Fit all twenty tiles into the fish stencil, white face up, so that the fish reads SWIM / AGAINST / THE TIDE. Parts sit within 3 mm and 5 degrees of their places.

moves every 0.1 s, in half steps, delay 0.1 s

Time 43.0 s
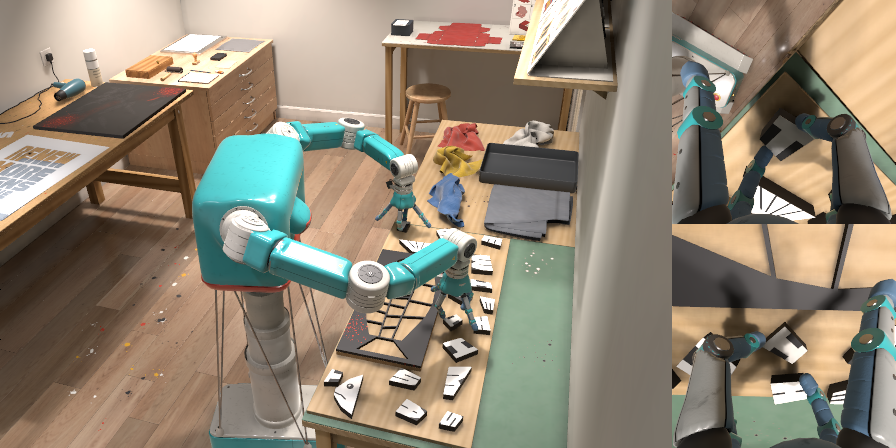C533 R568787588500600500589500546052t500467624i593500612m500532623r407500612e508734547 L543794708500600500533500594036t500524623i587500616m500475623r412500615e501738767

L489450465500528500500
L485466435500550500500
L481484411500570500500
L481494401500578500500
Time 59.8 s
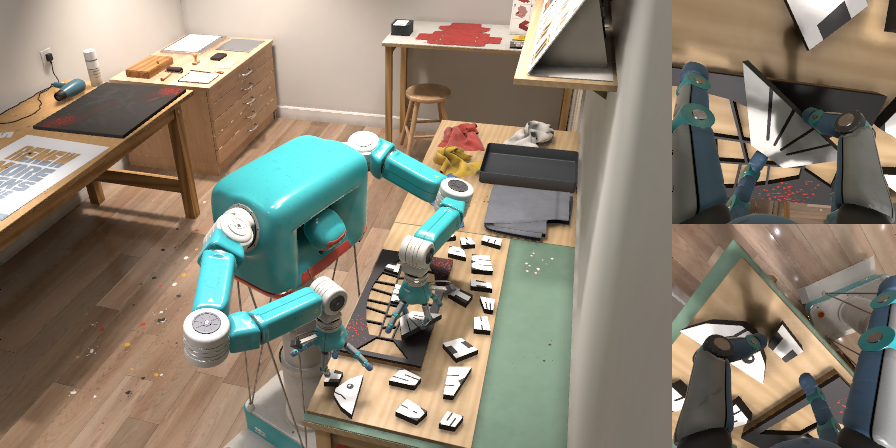C533 R486786539500600500527500596049t500469623i596500609m500532624r404500608e425728501 L536786575500600500543500409053t500532623i586500616m500466623r413500616e570732638

R503516510 L433500463500580500500
R499508506500498500500 L433502463500580500500
L435506465500576500500
L451510472500558500500
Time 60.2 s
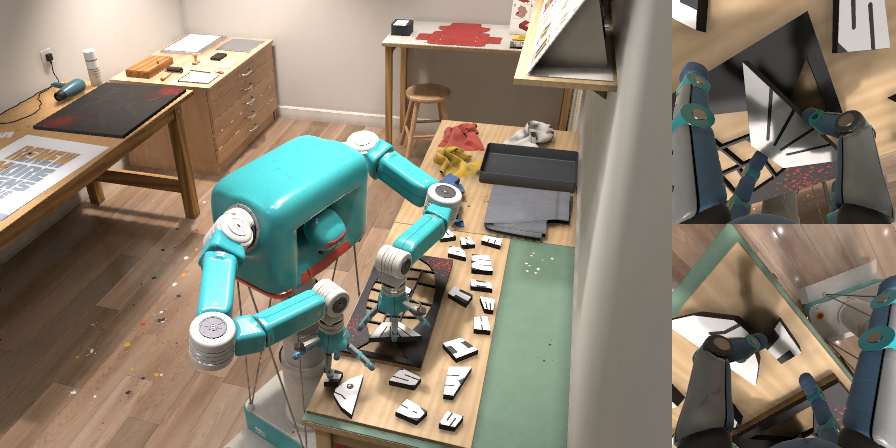C533 R487789541500600500524500597049t500469623i596500609m500532624r404500608e426730501 L523786568500600500491500400053t500532623i586500616m500466623r413500616e562731630

L469512483498536501500
L485506494498518501500
hold
hold
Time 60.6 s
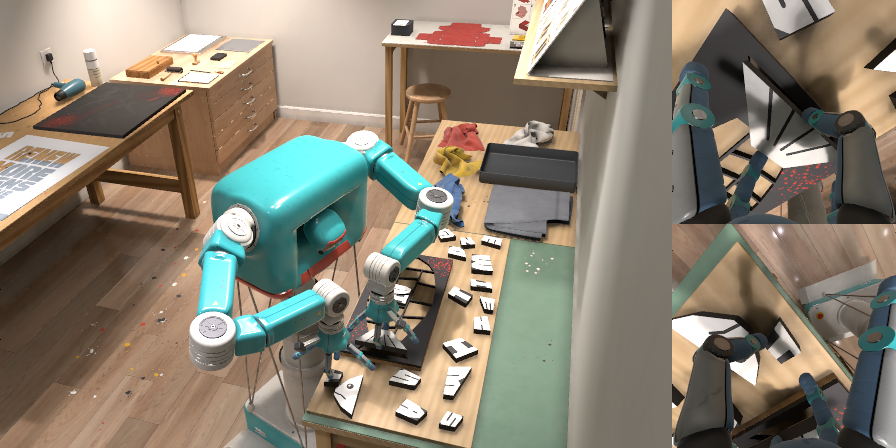C533 R487789541500600500524500597049t500469623i596500609m500532624r404500608e427730501 L518789564500600500468500405053t500532623i586500616m500466623r413500616e556731625

R500508497 L503502500
R501520494 L507506499501500502500
R500526497 L506508501
R497524500500498500500t500503500m500495499 L501508502
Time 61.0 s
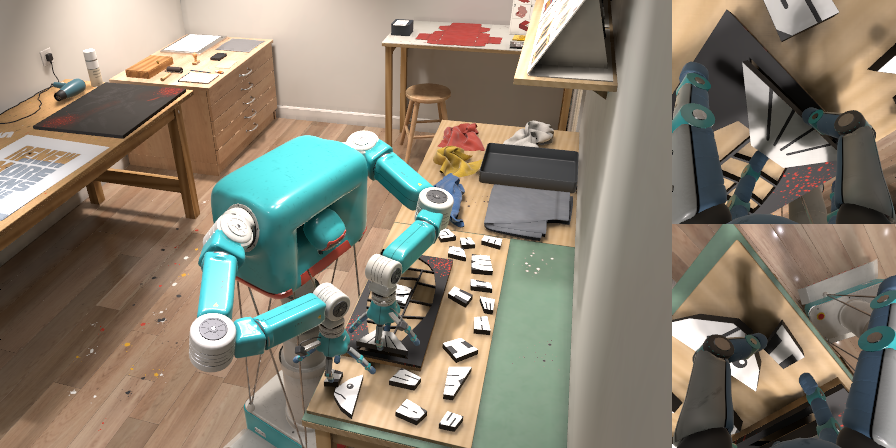C533 R487793540500600500524500597049t500469623i596500609m500532624r404500608e426732502 L519790564499600501468500405053t500532623i586500616m500466623r413500616e556732626

R498520501t500504500m500494499 L500510503
R498512501m500494500 L498510501
R498504501t500504500m500495500 L498508501
Rt500504500m500496500 L498506501
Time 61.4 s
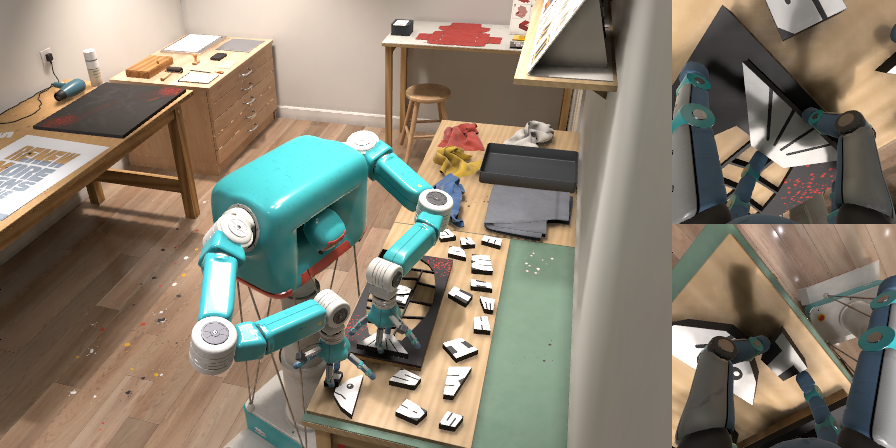C533 R487796540500600500523500597039t500473623i596500609m500526623r404500608e426734502 L519793564499600501468500405053t500532623i586500616m500466623r413500616e556733626

Rt500504500m500499500 L498504501
Rt500502499m500495498r501500501 L498502501
Rt500502499i498500502m500494498r504500504 L500500500
Rt500503499i496500503m500492498r505500504
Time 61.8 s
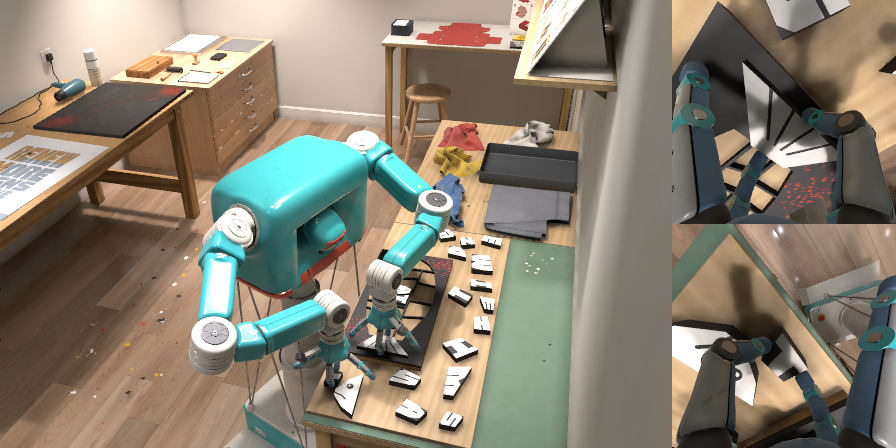C533 R487796540500600500523500597038t500474623i596500609m500526623r404500609e426734502 L519794565499600501468500405053t500532623i586500616m500466623r413500616e556734626

Ri496500503m500493498r505500504 L498498501
Rt500504499i497500503m500494499
Ri495500504r504500503
hold
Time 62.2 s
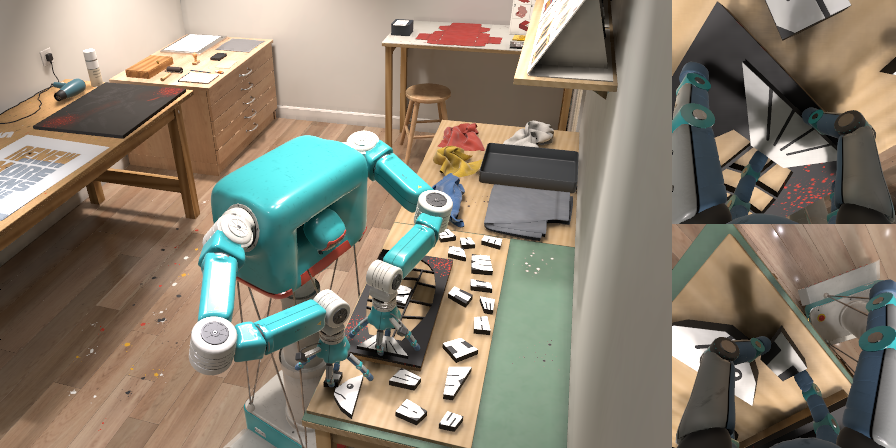C533 R487796540500600500523500597037t500474623i592500612m500525623r409500613e426734502 L519794564499600501468500405053t500532623i586500616m500466623r413500616e556734626

Ri497500502m500494498r504500503 Lt500498499m500503499
Lt500501500m500501500
R500486500 Lt500502500m500498500
R500466500i498500501 Lt500503500m500497500
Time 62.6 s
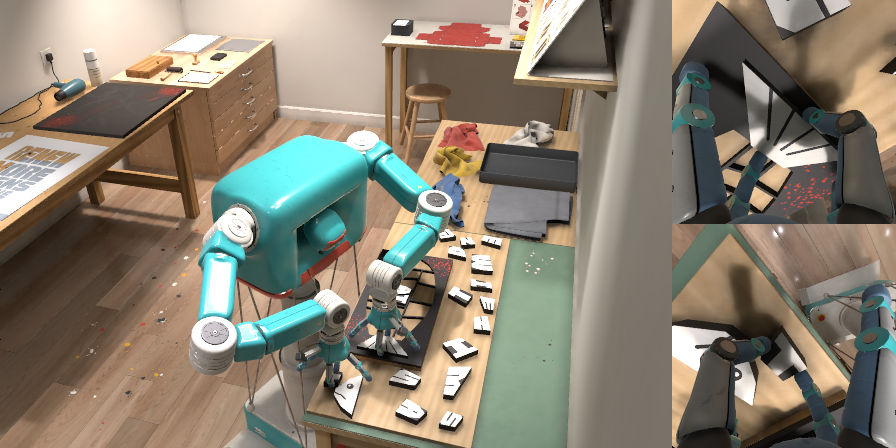C533 R487796540500600500523500597037t500474623i588500615m500524623r413500616e426734502 L519794564499600501468500405055t500534623i586500616m500466623r413500616e556734626

R502450503500508500500 L498490501t500504500m500496500
R507446509502522499500 L498476501t500504500i501500499r499500499
R516458521502542499500 L505466504500502500500t500494500i510500492m500506500r490500492
R525474529502566499500 L515466509500508500500t500494500m500506500
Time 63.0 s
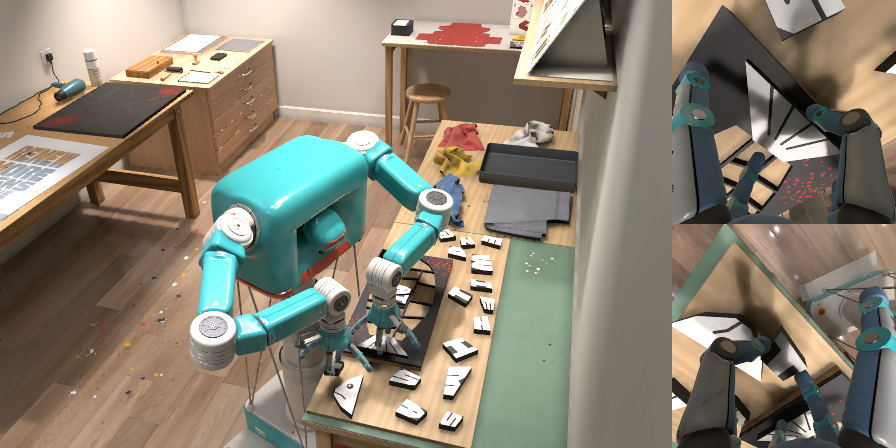C533 R489785542501600501539499592037t500474623i586500616m500524623r413500616e429730501 L519790565499600501467500406060t500537623i588500615m500463623r411500615e557732626

R531488534502580499500 L532474518500518500500
R533494535502582499500 L551486529500528500500t500494500m500506500
R532498538502584499500 L568494538500536500500t500498499i501500499m500503499r499500499
R532498538502584499500 L577498544500540500500t500495498i497500502m500506498r503500502e555502554
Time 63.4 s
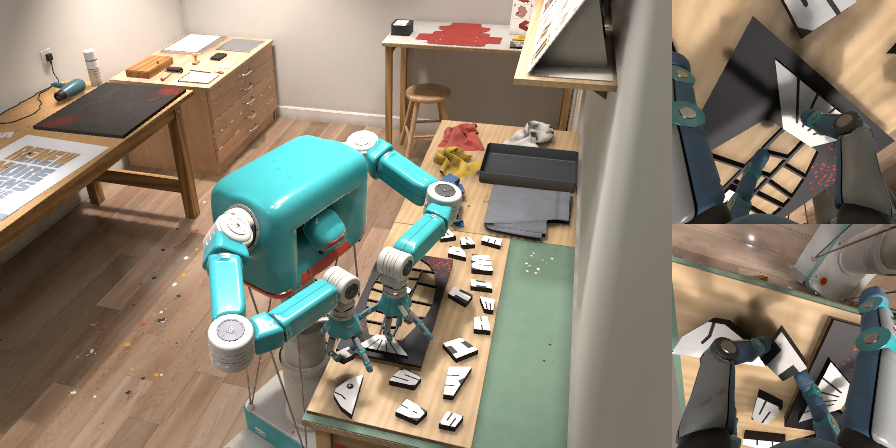C533 R495784548502600501580498560037t500474623i586500616m500524623r413500616e436733502 L527787569499600500453500412047t500529623i596500609m500470623r404500608e562729630

R532496538500584497500e549518515 L582498547500544500500t500498499i500500501m500503499r501500500e555502561
R531496537500584497500 L584498549500544500500t500496499i498500502m500505499r502500502
R531498537500584497500 L585496548500544500500i498500502r502500502
R532498538500586497500 L585498548502546499500t500501501i501500499m500499501r498500499
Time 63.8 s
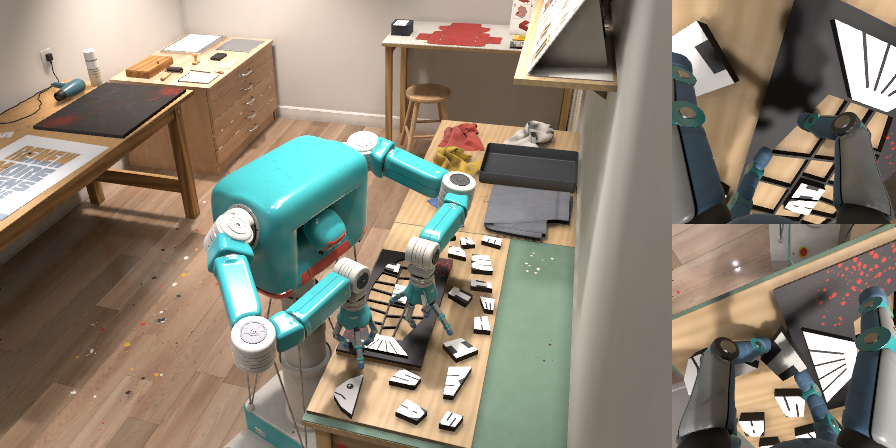C533 R503784557504600500600496494037t500474623i586500616m500524623r413500616e449739507 L548787580499600500424500435037t500525622i594500610m500475622r406500610e577729646

R532496538499584496500 L584498546502546499500t500499500i501500500m500502500r499500500
R532496538498584497500e554502524 L582498547500546500500t500502501i503500498m500498501r498500498
R531498537498584497500e558490526 L584496549500544500500r499500499
R532498538499584498500e558480526 L585496548500544500500
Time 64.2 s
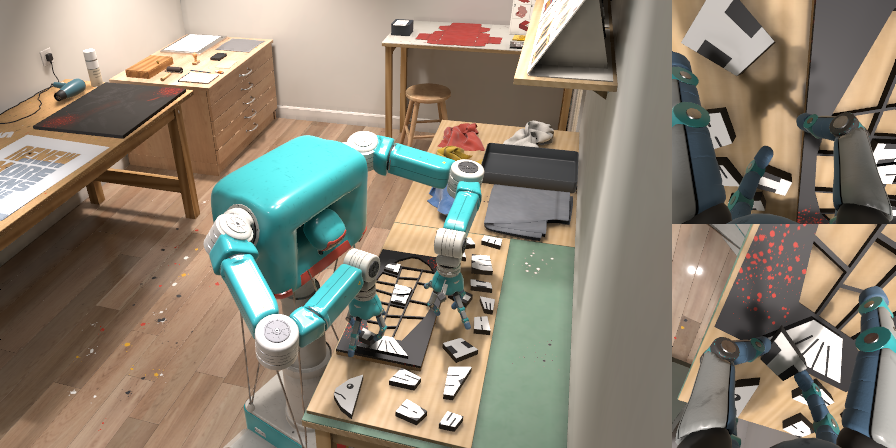C533 R511784565505600496577493437037t500474623i586500616m500524623r413500616e461740513 L566787591500600500407500464039t500526623i596500609m500474623r405500609e584726660

R531498537499584498500e556486530 L584496546500546500500
R533496535496584498500e556482533 L582496547500546500500
R531500537497584500500e553486535 L580500547500542500500
R532500538499584498500 L572506540500538500500
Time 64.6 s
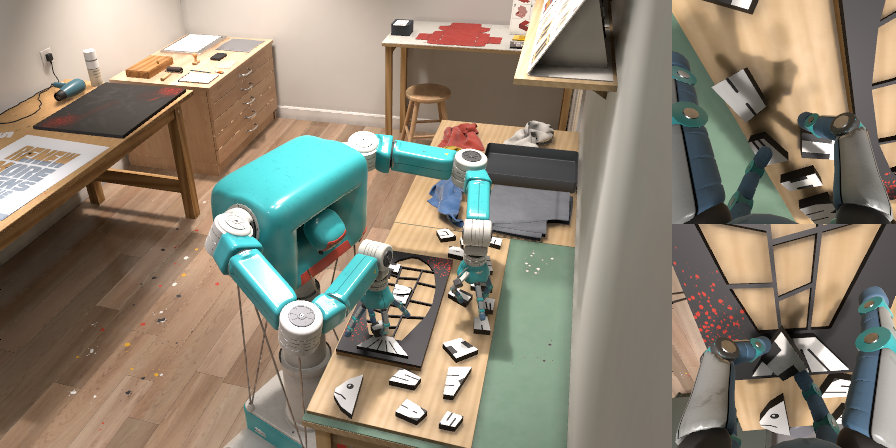C533 R518784573502600491525491404037t500474623i586500616m500524623r413500616e473737520 L584787601500600500400500496040t500527623i596500609m500474623r404500608e588724672

R527506532499572498500 L555512531500530500500
R517506522499550498500 L533514520499520498500
R507506512499528498500 L516512511500510497500
R502502506 L504504505502504499500
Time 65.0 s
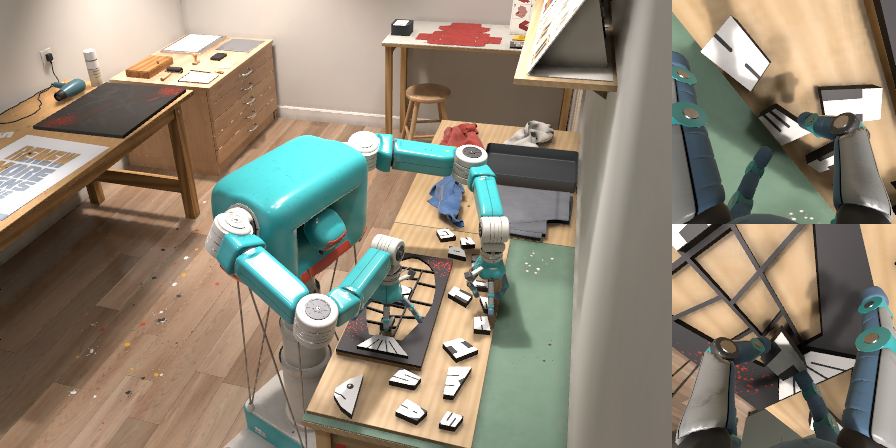C533 R522786578499600491486491401037t500474623i586500616m500524623r413500616e479740526 L593791605500600500401500512040t500527623i596500609m500474623r404500608e588725676

R498498501500502500500
hold
hold
hold
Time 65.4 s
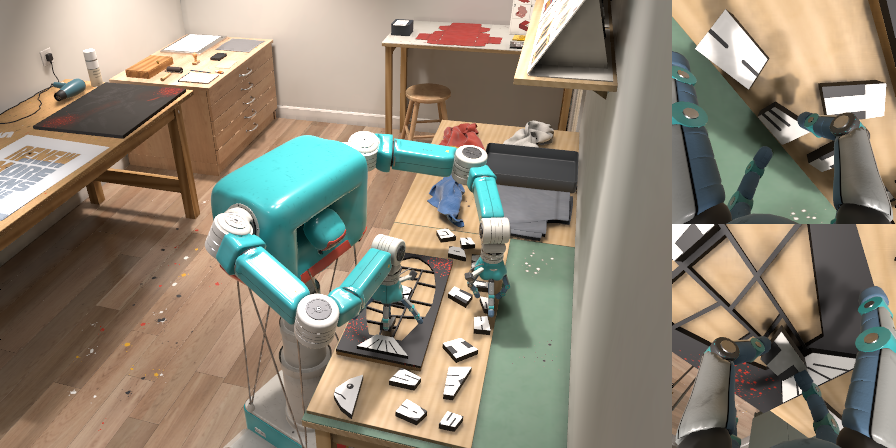C533 R522786578499600491485491402037t500474623i586500616m500524623r413500616e479740526 L593791605500600500401500512040t500527623i596500609m500474623r404500608e588725676

R500502500497500500500 L504508502
R500506497 L506518505500502500500
R500510500499500498500 L504524505
R498512501 L501524502t500496500m500504500
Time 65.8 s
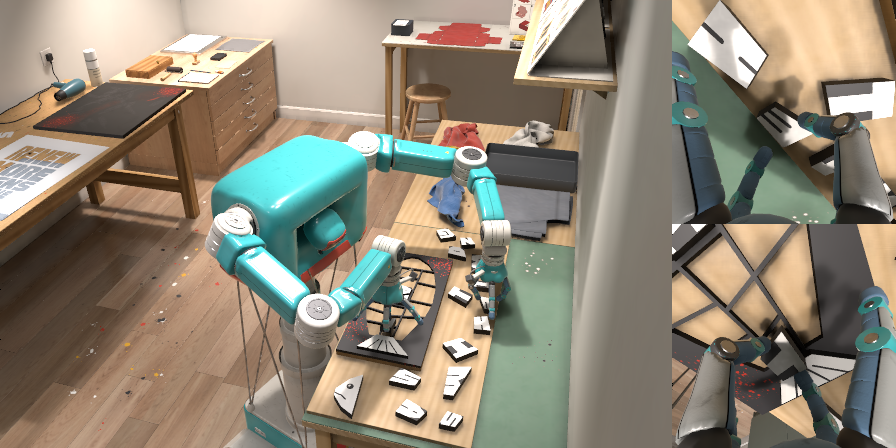C533 R523788577499599489485489402037t500474623i586500616m500524623r413500616e479740526 L594795606500600501401500513040t500527623i596500609m500474623r404500608e588727676

R498512501 L500518500
R498510501 L498510501t500496500m500505500
R498508501 L498504501t500496500m500505500
R498508501 Lt500496500m500505500
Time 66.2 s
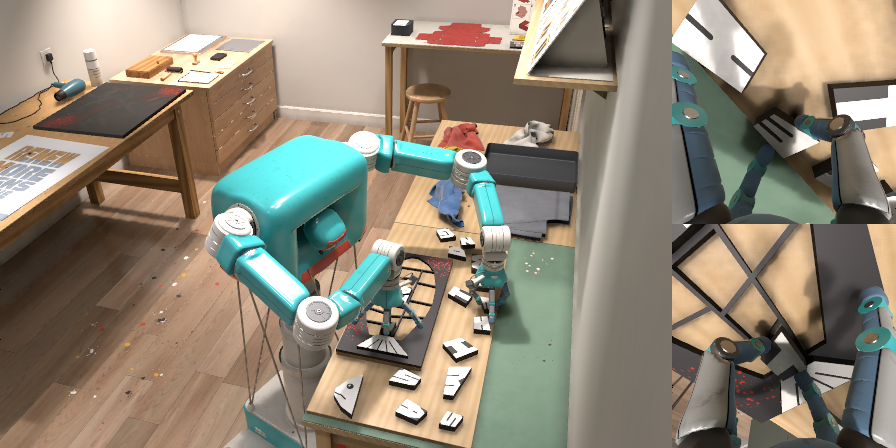C533 R522791577499599490485490402037t500474623i586500616m500524623r413500616e478742526 L594798606500600501401500513032t500523623i596500609m500478623r404500608e588729676

Lt500499499m500503499
Lt500498499i497500502m500504498r504500503
Lt500496498i496500503m500506497r505500504
Lt500495499i495500504m500506498r505500504
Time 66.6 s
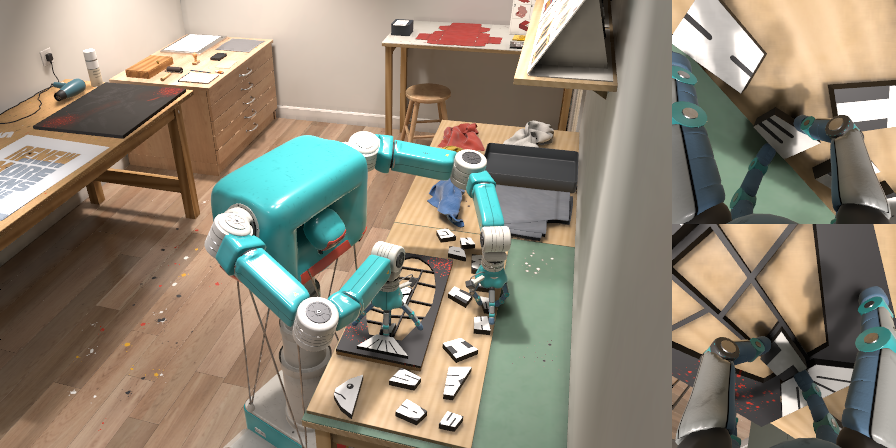C533 R522791577499599489485490402037t500474623i586500616m500524623r413500616e478742526 L594798606500600501401500513030t500522623i595500610m500479623r406500610e588729676

Li496500503r504500503
Li496500503r504500503
Rt500503499m500496499 Li496500503r504500503
Rt500501500m500499500
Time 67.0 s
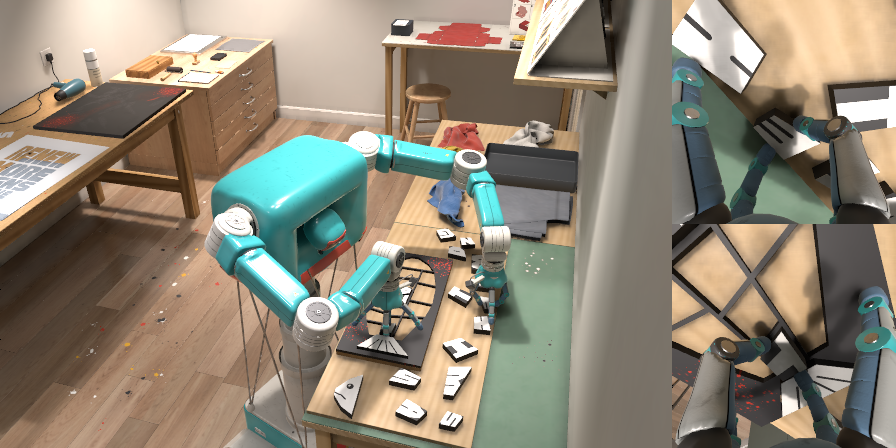C533 R522791577499599489485490402037t500474623i586500616m500524623r413500616e478742526 L594798606500600501401500513029t500521623i589500614m500479623r411500614e588729676

Rt500499500m500501500
Rt500498500m500502500
R498496501t500497500m500504500
R498486501t500496500m500504500 Li499500501r501500501
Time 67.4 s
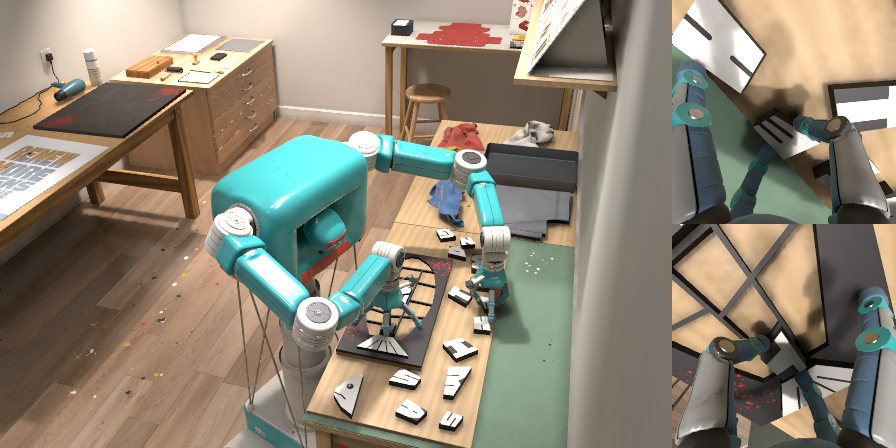C533 R522791577499599489484490402040t500472624i586500616m500525623r413500616e478742526 L594798606500600501401500513030t500521623i588500615m500479623r413500615e588729676

R502474499500498500500t500497500m500504500
R512468486500488500500t500499500i504500497m500503500r496500497
R525472470503474500500i507500495r493500495
R547484446506454501500i508500495r492500494
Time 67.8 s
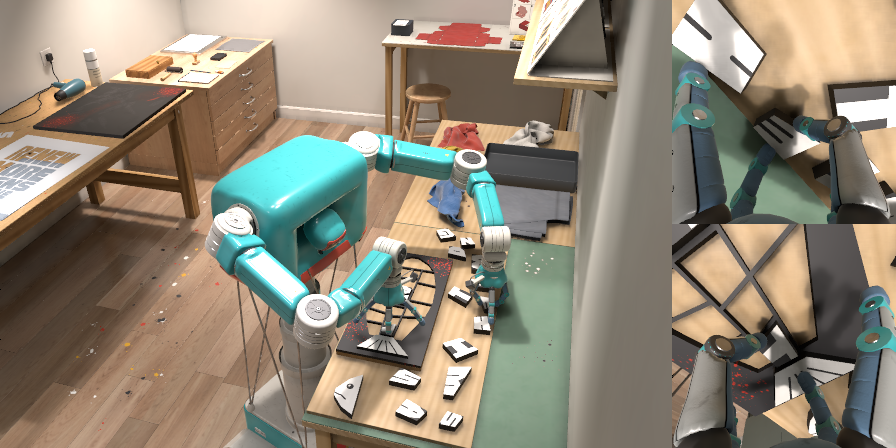C533 R524786575500599490491490401047t500469624i587500615m500530624r412500615e479740525 L594798606500600501401500513030t500521623i587500616m500479623r413500616e588729676

R563494428506436501500i506500495r494500495 L497494500
R571496419504428502500i504500497 L497474500
R573498418504426502500i502500498r498500498 L496454501
R570498418504426502500r497500497 L480446498499500498500
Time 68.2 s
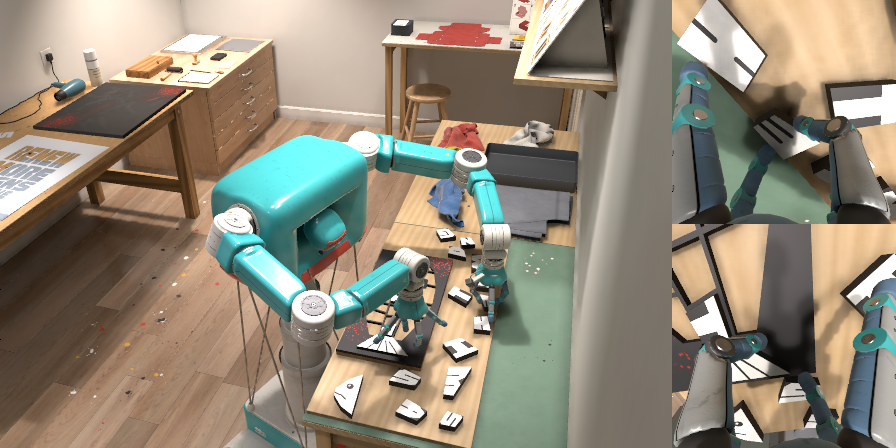C533 R540785558502600495543495410048t500469624i594500611m500530624r406500611e478733522 L594793606500600500401500513030t500521623i587500616m500479623r413500616e588727676

R572498416505426504500 L459448489
R570504420504428505500i503500498 L428466480499498498500
R568508424502430503500 L404482474500498497500
R550512441501446502500i502500498 L391494471499500496500
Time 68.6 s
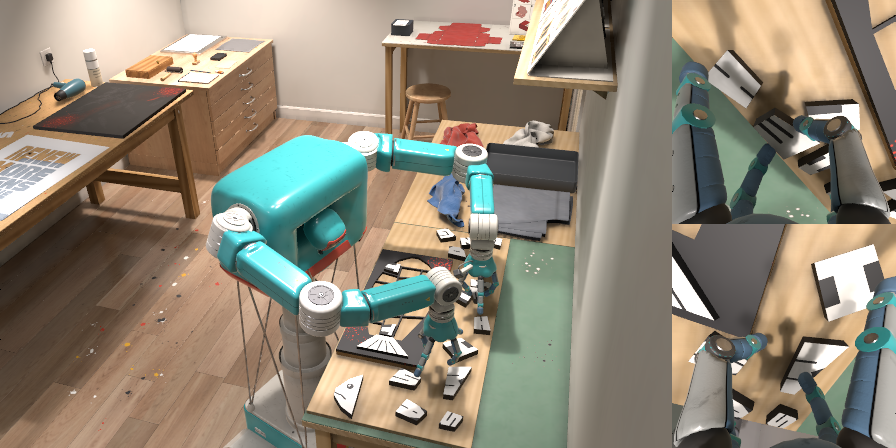C533 R556787540501600500583499444048t500469624i596500609m500530624r406500611e484730528 L580786602502600500401502512030t500521623i587500616m500479623r413500616e588724673

R532512463501464502500 L389496468499500496500
R515508483498482501500 L384496469500498497500
L386498467500498497500
L387498469499498496500
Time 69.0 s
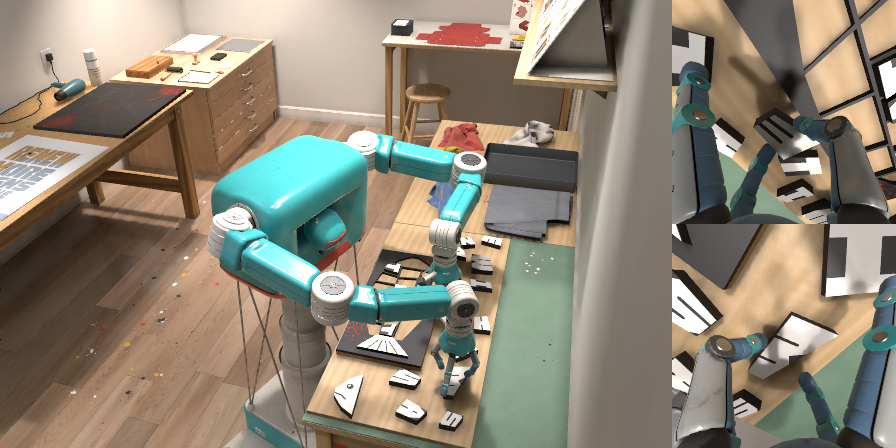C533 R560789535500600500591500458048t500469624i596500608m500530624r406500611e488730533 L556786595504600500401504512030t500521623i587500616m500479623r413500616e584725660

L385498470
L387498469499500496500
L387498469499500496500
L387500469
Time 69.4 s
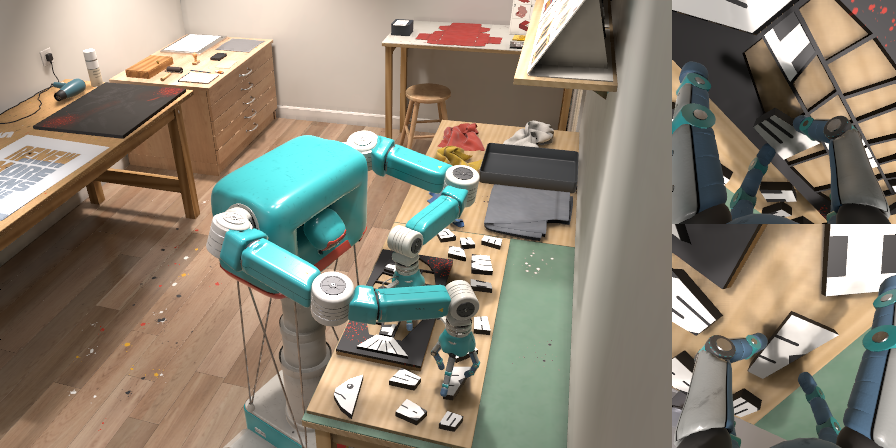C533 R560789535500600500591500458048t500469624i596500608m500530624r406500611e488730533 L535786589507600499401508511030t500521623i587500616m500479623r413500616e577726647

L391504471499498496500
L416506480
L445506487
L475504494
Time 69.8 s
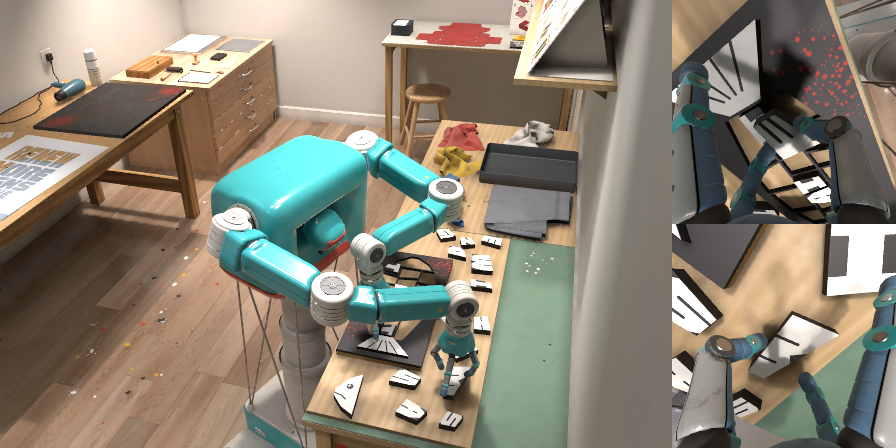C533 R560789535500600500591500458048t500469624i596500608m500530624r406500611e488730533 L514787583510600499401510510030t500521623i587500616m500479623r413500616e564728631

hold
hold
L498498501
hold
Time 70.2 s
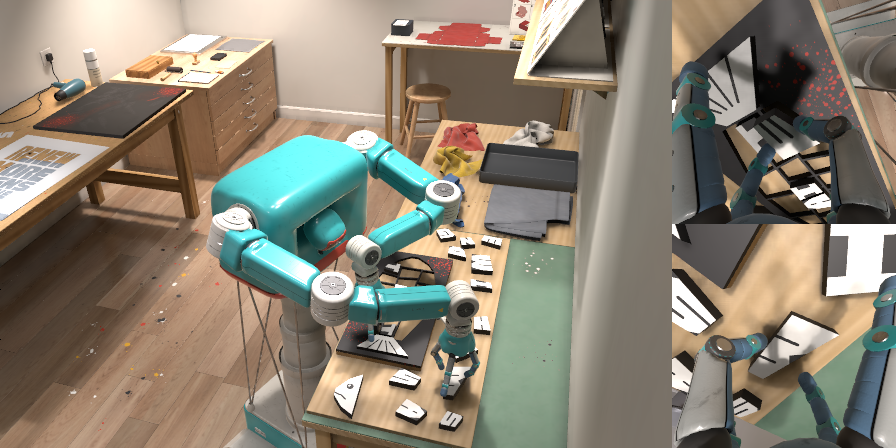C533 R560789535500600500591500458048t500469624i596500608m500530624r406500611e488730533 L513788582510600499401510510030t500521623i587500616m500479623r413500616e562728629

hold
R500508500 L498500501
R503518500 L501506502500500503500
R503524500 L501510502
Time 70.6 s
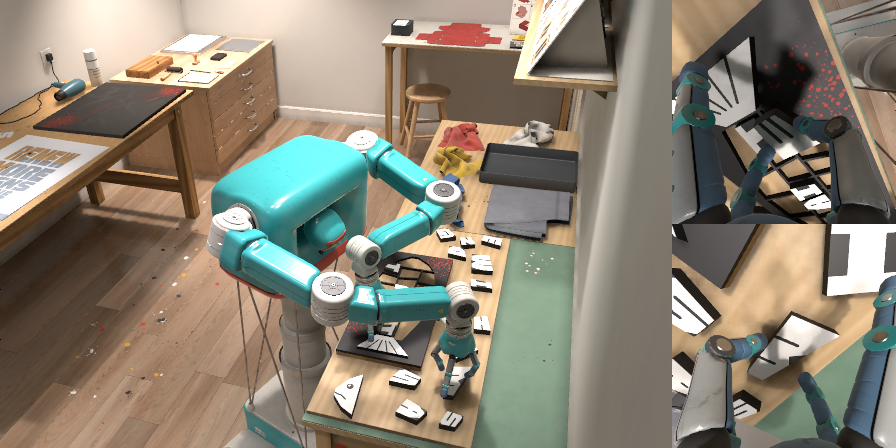C533 R560790535500600500591500458048t500469624i596500608m500530624r406500611e488731533 L512789582509600499401509510030t500521623i587500616m500479623r413500616e562729629

R501522502t500505500m500495500r498500498 L500510500501500502500
R497518500t500506500m500494500 L498510501
R497512500t500506500m500494500 L498508501
Rt500502499m500497499 L498508501
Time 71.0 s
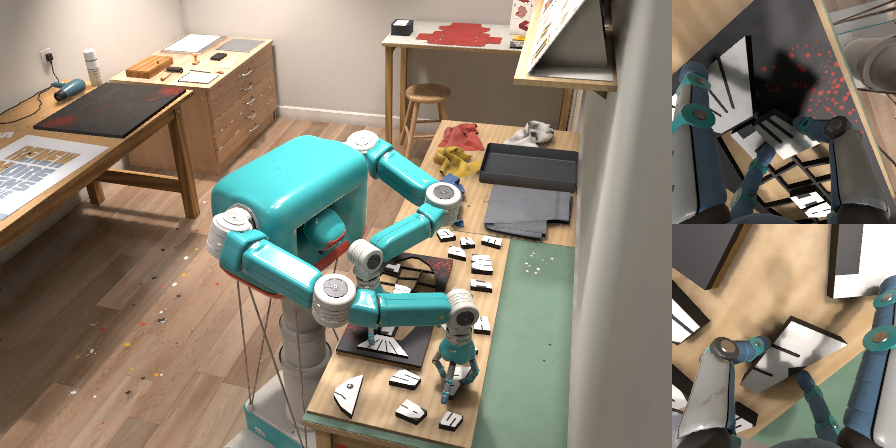C533 R561795535500600500591500458039t500474624i596500608m500527624r407500611e489733535 L513791582508600500401508510030t500521623i587500616m500479623r413500616e562730630

Rt500504498i497500503m500494497r499500499 L498506501
Ri495500504r501500500 L497502502
Rt500505499i495500504m500494498r501500501
Ri496500503
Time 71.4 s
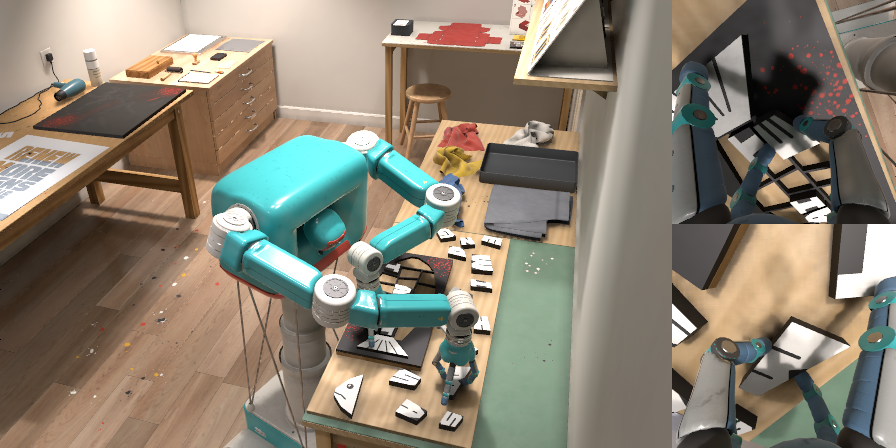C533 R561796535500600500591500458036t500475623i592500612m500525623r409500613e489734535 L513793582508600500401508510030t500521623i587500616m500479623r413500616e562731630

Ri495500503r499500500
Ri495500503
hold
R498492501r502500501 Lt500497499m500504499
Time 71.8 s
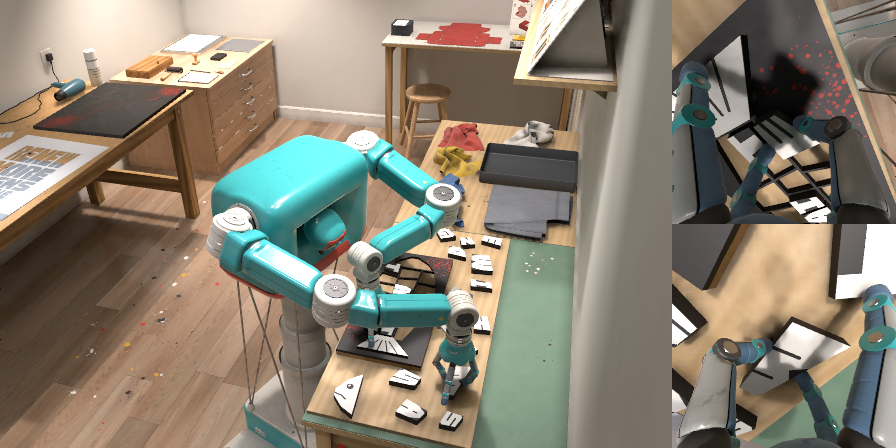C533 R561796535500600500591500458036t500476623i587500615m500525623r409500613e489734535 L513793583508600500401508510030t500521623i587500616m500479623r413500616e562731630

R498474501i499500501r503500502 Lt500499500m500501500
R500456503 Lt500501500m500499500
R498448507r503500502e497470487 Lt500502500m500498500
R493448511500502500500 L498496501t500504500m500497500
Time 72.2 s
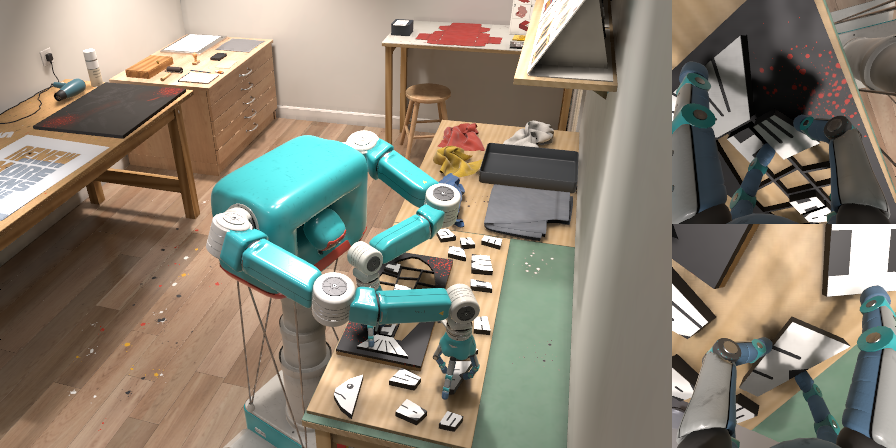C533 R561788535500600500591500458036t500476623i587500616m500525623r412500615e488730533 L513793583508600500401508510032t500523624i587500616m500478623r413500616e562731630

R486464521 L498486501m500496500
R480482533 L501474502t500503500
R474494545500502500500 L512472516t500510500i505500497m500489500r495500497
R472496555502504499500 L527474535i507500495r493500495
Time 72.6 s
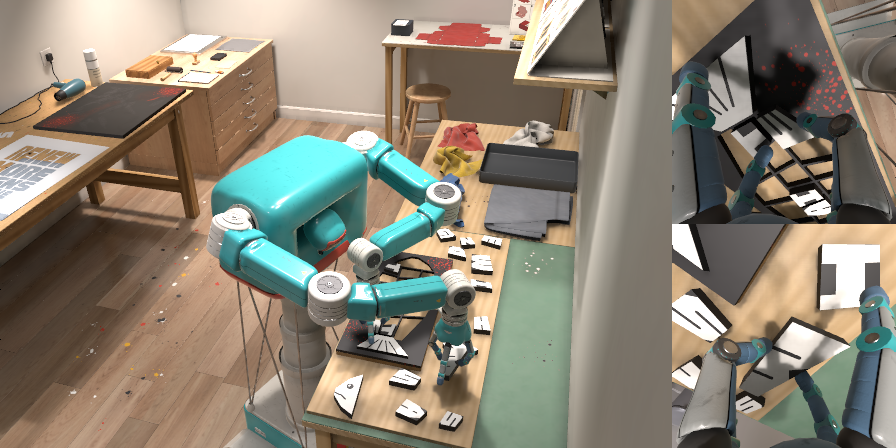C533 R558784540500600499590500457036t500476623i586500616m500525623r414500616e487728530 L513789583508600499401508510039t500526624i587500616m500474623r413500616e562730630

R468498560 L548484562500502503500i507500494r492500494
R467496559500502500500 L564494582i505500495
R467496559500504500500 L571498591i503500497r497500497e571504597
R467496559 L571498594501500502500r498500498
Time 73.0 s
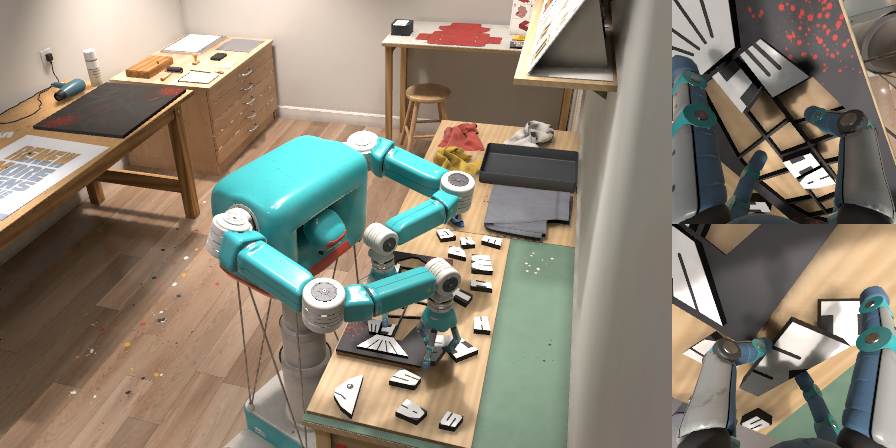C533 R550784554501600500589499454036t500476623i586500616m500525623r414500616e483730527 L526787599506600499401507511057t500535624i592500612m500465623r405500610e577728647

R467498559501502502500e500500500 L573498593i503500497r498500498
R468498560501502502500 L573498593501502502500r497500497
R470496559500504500500 L573498593i503500497
R467496559 L573498593501500504500r498500498
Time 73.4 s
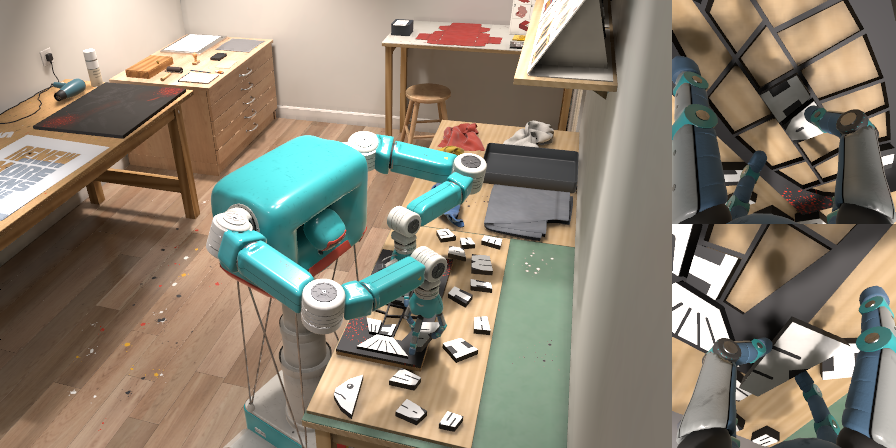C533 R544784567500600500588500452036t500476623i586500616m500525623r414500616e483731527 L542787620505600499401505512057t500535624i592500612m500465623r406500611e588726673

R467496556500502500500 L571498591
R467498556501502502500 L573498593501500502500
R474502548501502502500 L573498593501502502500r498500498
R478506537 L573496593
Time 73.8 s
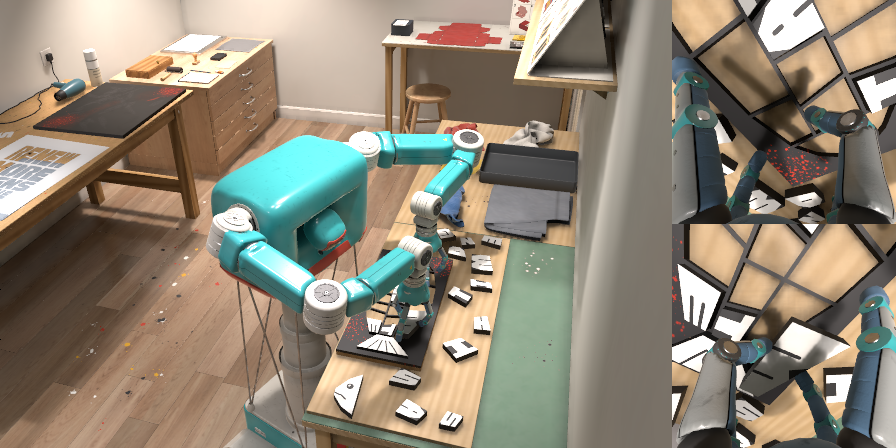C533 R538784577500600500587500451036t500476623i586500616m500525623r414500616e484732528 L556787637503600499401503512057t500535624i592500612m500465623r407500611e589722696

R486510524500502500500 L573496593501500502500
R491510515 L573498593501500502500r498500498
R496506508 L573504593501502502500
L569508588501502502500r498500498
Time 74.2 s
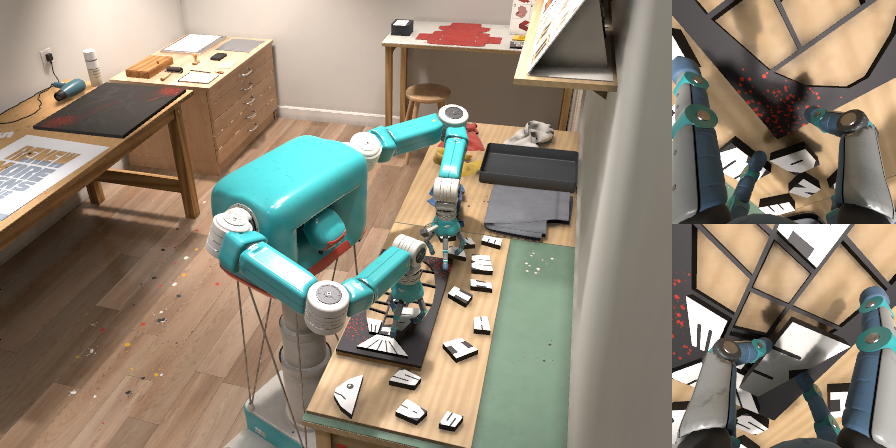C533 R535787582500600500587500450036t500476623i586500616m500525623r414500616e485734530 L571787657501600500401501513057t500535624i592500612m500465623r408500612e582713723

L553512568r496500496
L533514543501500502500
L513510520
L502502506500500500500
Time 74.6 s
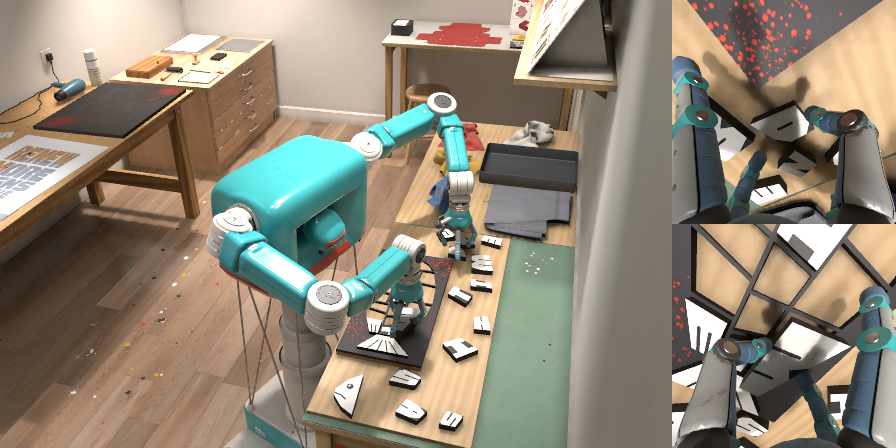C533 R535787582500600500587500450036t500476623i586500616m500525623r414500616e485735530 L582791670500600500401500514057t500535624i592500612m500465623r408500612e574707735

L498498501
hold
hold
R497500500 L498508501
R497504500501500502500 L498518504500498500500
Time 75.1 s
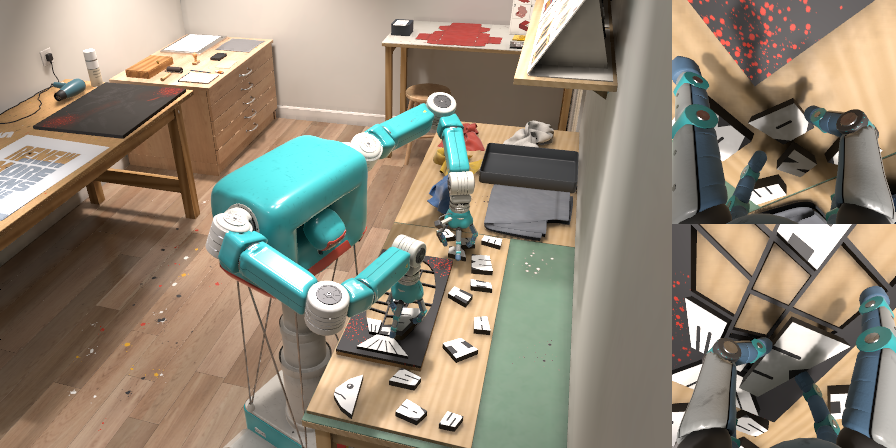C533 R535787582500600500587500450036t500476623i586500616m500525623r414500616e485735530 L582791670500600500401500514057t500535624i592500612m500465623r408500612e574708735

R498510501 L500524503
R498512501 L500522500t500495500i505500496m500505500e506506495
R498510501 L498518501t500494500m500506500
R498508501 L498510501t500494500
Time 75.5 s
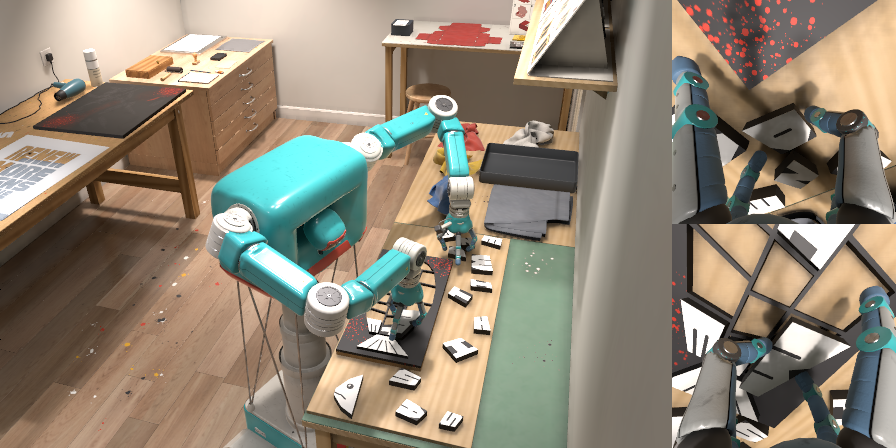C533 R535790582499600501587501450036t500476623i586500616m500525623r414500616e485736530 L582796670500600500401500513053t500533624i593500612m500467623r408500612e575710734

R498508501 L498504501
R498508501 Lt500496498i500500499m500506498r497500497
R500506500 Li498500502r499500499
R500502500 Lt500495498i497500503m500507498
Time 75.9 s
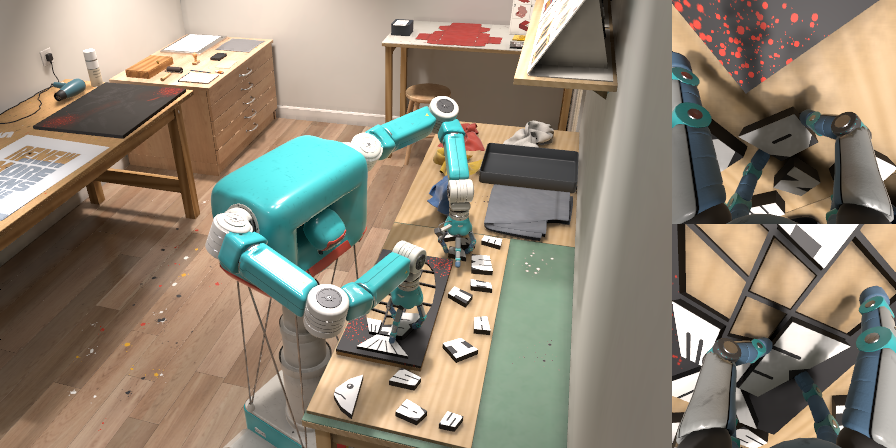C533 R535792582499600501587501450036t500476623i586500616m500525623r414500616e484738531 L581797670500600500401500513046t500529623i595500610m500470623r408500612e575710734

R498500501 Lt500495499i498500502r499500500
Li498500501r499500500
hold
hold
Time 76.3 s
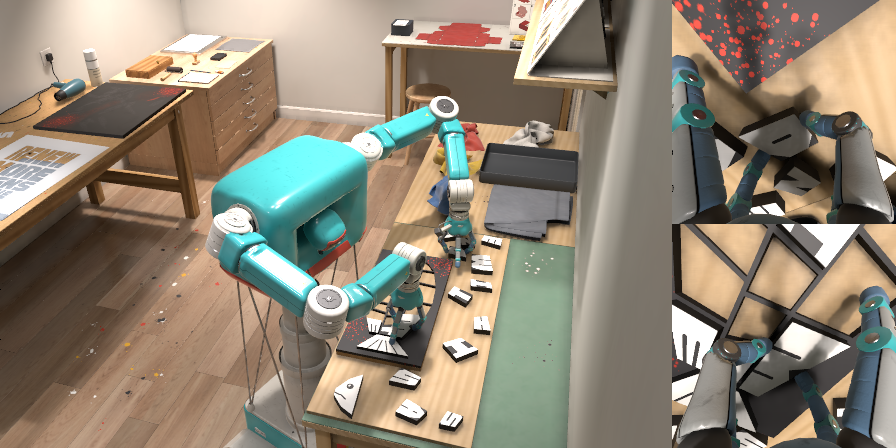C533 R535793582499600501587501450036t500476623i586500616m500525623r414500616e484738531 L582797670500600500401500513046t500529623i591500613m500470623r409500613e575710734

Rt500502499m500497499 L498476501
Rt500499500m500499500 L497454500
Rt500498500m500502500 L497446500
R498494501t500497500m500503500 L498448501
